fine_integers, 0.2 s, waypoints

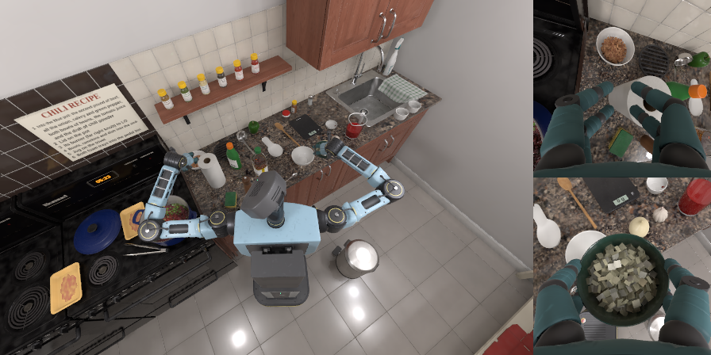R 537 -289 209, 58 0 -81, 0 -100 -1, 104, tips 19 -59 132, 19 61 131, -19 57 132, -19 -55 132. L 450 455 272, 56 8 -83, 55 -78 30, 22, tips 19 19 131, 19 -19 131, -19 -19 131, -19 19 131. Base. Camera -240 -14 1186, 53 5 -85, -1 -100 -7
53658,-28931,20904,-29887,76,-9550,10359,1873,-5888,13173,1857,6091,13122,-1857,5706,13161,-1857,-5476,13173,45014,45485,27210,27154,9861,8730,2170,1883,1882,13079,1857,-1908,13078,-1857,-1924,13082,-1857,1886,13090,0,0,0

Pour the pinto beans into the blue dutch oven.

53650,-28913,20984,-29887,76,-9550,8859,1697,-2685,13373,2157,691,12922,-1557,1006,12961,-1557,-1176,12973,47824,50471,24122,27361,10226,8807,2170,1883,1882,13079,1857,-1908,13078,-1857,-1924,13082,-1857,1886,13090,0,0,0
